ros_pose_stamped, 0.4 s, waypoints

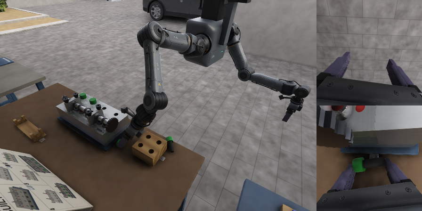R 52 -797 888, -42 -31 -85, -37 92 -15, 76. L 614 183 746, 0 0 -100, 0 100 0, 94. Base. Camera 539 -1103 1526, -53 59 -61, 74 67 1
right_pose: {position: {x: 0.0521, y: -0.7966, z: 0.8877}, orientation: {x: 0.165, y: -0.949, z: 0.121, w: 0.240}}
right_gripper: {position: 0.0760}
left_pose: {position: {x: 0.6144, y: 0.1832, z: 0.7463}, orientation: {x: 0.000, y: 1.000, z: 0.000, w: 0.000}}
left_gripper: {position: 0.0940}
base: {forward: 0.0000, left: 0.0000, turn_left: 0.000}

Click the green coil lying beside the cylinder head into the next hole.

right_pose: {position: {x: 0.0537, y: -0.7951, z: 0.8944}, orientation: {x: 0.207, y: -0.941, z: 0.131, w: 0.235}}
right_gripper: {position: 0.0663}
left_pose: {position: {x: 0.6145, y: 0.1832, z: 0.7464}, orientation: {x: 0.000, y: 1.000, z: 0.000, w: 0.000}}
